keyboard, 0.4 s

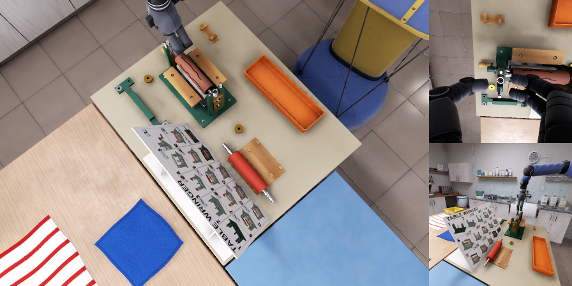R -160 921 563, 0 100 1, 64 0 -77, 38, tips 0 -33 160, 15 27 160, -15 27 160. Base. Camera 1107, -3 97 25, 100 3 0

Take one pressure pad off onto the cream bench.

> f8 w1 x3 thumb 0 3 0
